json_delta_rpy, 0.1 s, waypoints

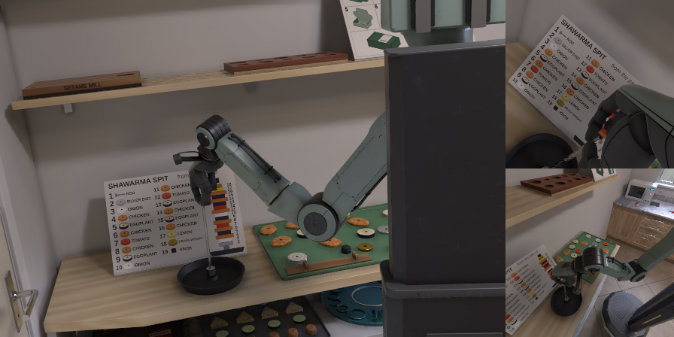R 363 570 1114, 0 1 -100, 90 43 0, 0, tips 22 45 129, 27 66 131, 8 54 76, -13 52 67. Base. Camera -1034 226 1617, 95 13 -28, 11 -99 -9

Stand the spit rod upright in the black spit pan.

{"arm": {"position": {"x": -0.4, "y": -1.8, "z": -0.2}, "rotation": {"roll": -0.4, "pitch": 0.2, "yaw": -26.6}, "thumb": {"thumb_x": 1.5, "thumb_y": 7.0, "thumb_z": -3.0}, "index": {"index_x": 0.0, "index_y": -8.0, "index_z": -5.0}, "middle": {"middle_x": 0.0, "middle_y": 0.0, "middle_z": -0.1}, "ring": {"ring_x": 0.0, "ring_y": -0.9, "ring_z": -0.1}}, "base": {"forward": -0.6, "left": 0.0, "turn_left": 0.0}}
